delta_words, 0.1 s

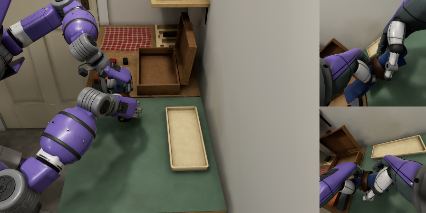R -120 661 777, -27 56 78, 93 37 6, 86, tips 15 -4 124, 21 97 125, 4 98 125, -13 98 122. L -126 679 827, 0 100 4, -100 0 -6, 10, tips 17 -30 125, 20 -57 126, 4 -52 125, -13 -49 123. Base. Camera 1634, 1 66 75, 100 -2 0

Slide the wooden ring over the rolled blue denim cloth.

R right 2 up 23 near 27 tipaway 0 open 1t500500500i500500500m500500500r500500500 L up 1 tipaway 0 close 9t500479493i499513495m500504498r501502499
